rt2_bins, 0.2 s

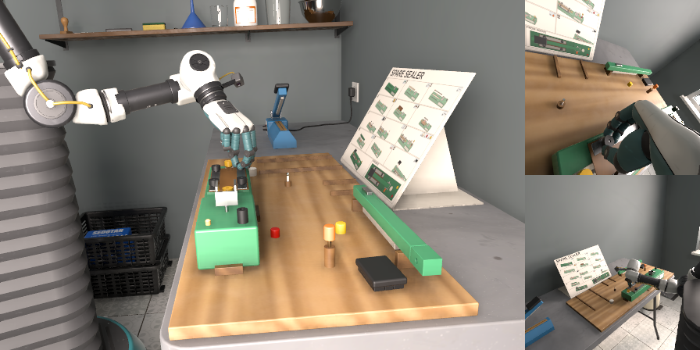R 478 -364 92, 1 1 -100, 32 -95 -1, 9, tips 15 33 124, 24 59 125, 7 56 125, -10 41 57, -22 41 51. Base. Camera 121 -1201 315, 42 87 -27, 89 -45 -5

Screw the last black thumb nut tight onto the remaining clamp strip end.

0 128 129 128 128 128 45 255 128 128 128 128 128 128 128 129 129 128 129 127 128 128 128 128 128 128
